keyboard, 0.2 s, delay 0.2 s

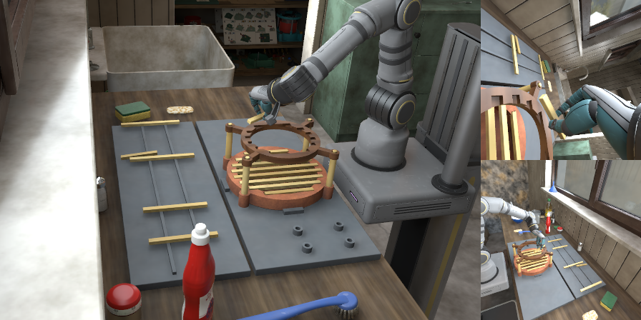R 92 590 1228, 12 89 45, -70 -24 67, 2, tips 13 27 105, 13 48 106, 5 37 57. Base. Camera 779, 3 51 86, 100 -6 0

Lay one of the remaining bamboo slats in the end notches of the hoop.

> d1 w1 e1 x2
